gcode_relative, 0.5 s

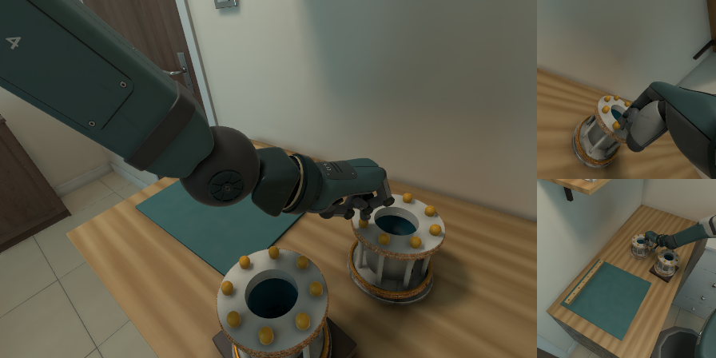R 662 -193 143, 36 -6 -93, 85 -39 35, 0, tips 21 44 80, 17 49 125, 6 44 74. Base. Camera 403 -362 425, 44 70 -57, 79 -61 -13

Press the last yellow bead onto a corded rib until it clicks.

G91 G1 X1.3 Y-0.7 Z11.6 A-0.4 B-0.6 C0.0 S0.0
M100 (index) 0.3 -0.5 0.1
